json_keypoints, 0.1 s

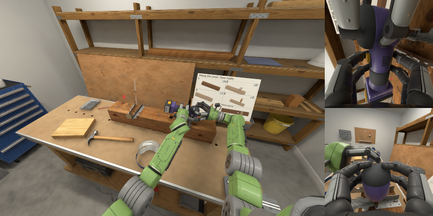R 673 -238 256, 46 89 7, 88 -46 10, 18, tips 18 -22 134, 18 12 127, -18 30 132, -18 -42 138. L 692 -181 230, 91 -31 -29, -26 14 -96, 45, tips 19 36 146, 18 -25 146, -18 -26 146, -18 31 145. Base. Camera 115 -4 706, 78 -4 -62, -5 -100 0
{"right": {"points": [618.2, -344.8, 247.7, 656.2, -229.5, 254.1, 689.7, -247.1, 258.1], "thumb": [18.5, -21.5, 133.7], "index": [18.4, 12.5, 126.6], "middle": [-18.4, 30.4, 132.5], "ring": [-18.4, -41.8, 137.8]}, "left": {"points": [583.2, -144.0, 264.7, 683.5, -176.6, 198.9, 700.3, -185.4, 261.0], "thumb": [18.8, 36.4, 145.9], "index": [18.4, -24.5, 145.7], "middle": [-18.4, -25.7, 145.8], "ring": [-18.4, 30.6, 145.2]}, "base": [0.0, 0.0, 0.000]}

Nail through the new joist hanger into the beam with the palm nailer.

{"right": {"points": [617.6, -347.2, 228.9, 662.9, -235.6, 235.2, 683.0, -246.3, 237.4], "thumb": [18.7, -18.7, 132.8], "index": [18.4, 4.5, 121.6], "middle": [-18.4, 8.9, 122.9], "ring": [-18.4, -7.8, 125.8]}, "left": {"points": [583.6, -143.5, 269.4, 685.6, -178.2, 211.0, 698.7, -184.2, 258.8], "thumb": [18.3, 7.7, 137.6], "index": [18.4, 11.1, 127.8], "middle": [-18.4, 11.0, 127.8], "ring": [-18.4, -11.6, 127.3]}, "base": [0.0, -0.1, 0.000]}
